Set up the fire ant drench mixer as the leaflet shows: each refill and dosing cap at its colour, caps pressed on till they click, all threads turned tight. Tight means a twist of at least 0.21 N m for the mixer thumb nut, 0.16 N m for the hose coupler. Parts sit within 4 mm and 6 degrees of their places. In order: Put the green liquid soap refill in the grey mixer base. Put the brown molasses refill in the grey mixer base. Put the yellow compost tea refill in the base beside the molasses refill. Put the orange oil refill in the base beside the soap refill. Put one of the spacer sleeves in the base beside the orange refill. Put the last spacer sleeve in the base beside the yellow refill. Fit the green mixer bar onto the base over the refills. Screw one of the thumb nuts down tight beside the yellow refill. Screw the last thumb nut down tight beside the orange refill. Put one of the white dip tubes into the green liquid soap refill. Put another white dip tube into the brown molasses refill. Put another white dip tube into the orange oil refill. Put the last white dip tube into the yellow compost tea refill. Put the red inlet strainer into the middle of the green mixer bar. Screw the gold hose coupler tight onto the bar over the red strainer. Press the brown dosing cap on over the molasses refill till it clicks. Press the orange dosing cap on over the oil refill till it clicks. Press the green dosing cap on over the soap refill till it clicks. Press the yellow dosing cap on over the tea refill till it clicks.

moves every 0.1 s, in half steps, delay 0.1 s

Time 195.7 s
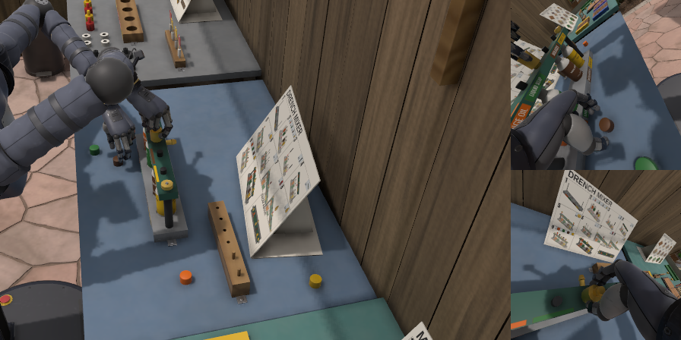C540 R445732565500600500593500464025t514525624i524564625m506565626r490543556l478541551e434655500 L410770587500600500439500579053t515488625i524419626m506419626r490459566l479461560e344696661

R499502497500482500500t503517496i499492498m500492498
R499502497500464500500t501506499i500497499m500497499
R499502497500460500500t499499500i500501500m500501500
R495502493500464500500t498498500i500502500m500502500
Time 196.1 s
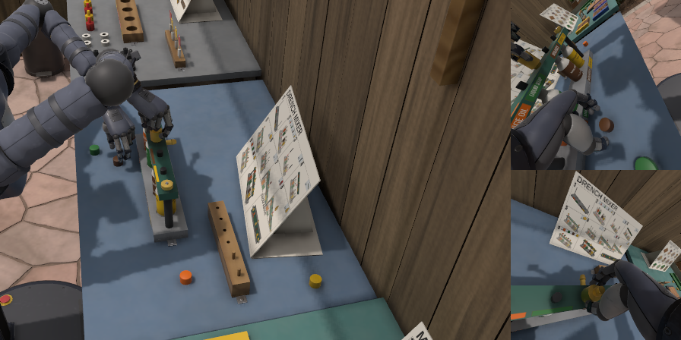C540 R444732564500600500597500477026t515524625i524565626m506565626r490543556l478541551e435654497 L410770588500600500439500579053t515488625i524419626m506419626r490459566l479461560e344696661

R467498474500478500500t498497500i500503500m500504500
R439494458500492500500t499496500i499503500m500504500
R429496468t500489500i498506499m500513500r500498504l500499504
R430498494t501489500i498503498m500515500l500499503
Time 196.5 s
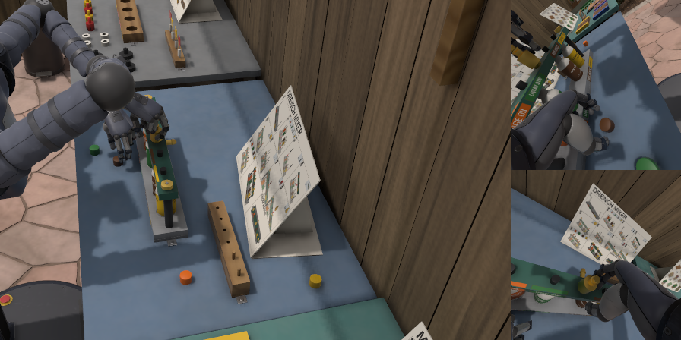C540 R439732559501600500600499494039t514521625i525582627m506569626r490543556l478541551e436652490 L411771588500600500439500579053t515488625i524419626m506419626r490459566l479461560e344696661

R449498533i500507498r500498507l501498505
R473500558i500504500l500500503e497524554
R501502566l500500503e513550545
R527502557i500499501r500500502l500500503e524562530
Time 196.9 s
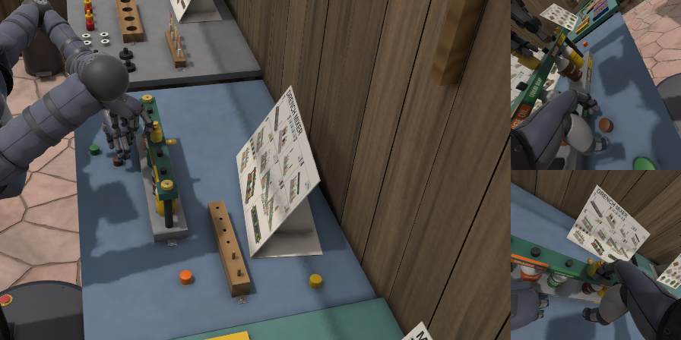C540 R428732564501600500600499494059t514510625i523585625m506583626r490541562l478540556e433653498 L410770588500600500439500579053t515488625i524419626m506419626r490459566l479461560e344696661

R547504534r500500502l500500502e532562505 L501500498
R558506504m501506500e526534478
R551506467m501507500r500500502l501500501e521504452
R533502438502500501500m500508501l501499501
